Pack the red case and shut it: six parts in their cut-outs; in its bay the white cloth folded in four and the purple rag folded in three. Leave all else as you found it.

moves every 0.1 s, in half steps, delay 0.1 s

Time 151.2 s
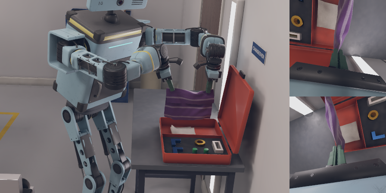C521 R543662704539591514501515401003e477625634 L587665705494599515499485599003e580611773

hold
hold
R501536504508500501500 L501536504508500499500
R503572505514500500500 L503572505514500500500
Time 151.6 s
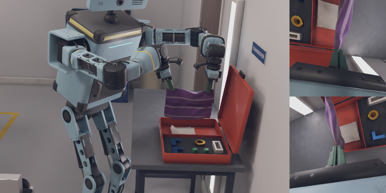C521 R543665705539591516501517401003e476627634 L587668705495598516499483599003e580612773

R504586488514500500500 L505586493514500500500
R506578475510498499500 L506574475510500499500
R503570460 L505568460
R503562448498500500500 L503562448498500500500
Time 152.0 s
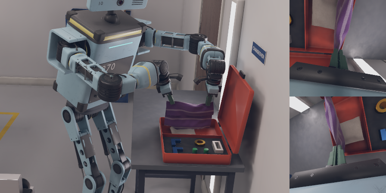C521 R545682700538589524502525403003e470639631 L588685700494597525499475597003e577621762

R502560444492500499500 L503560446492498499500
R501562450486500498500 L503560450486498498500
R500560458482500500500 L502560456482500500500
R499552465482500500500e500504502 L501554464480500499500
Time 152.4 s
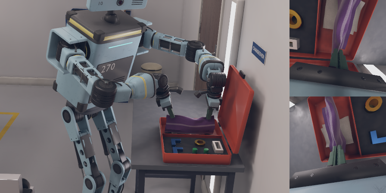C521 R545695689539591515502516401003e465643629 L589698690494599516498484599003e573628754

R499532478488500500500 L499534478486500498500
hold
R500500500498500500500
hold
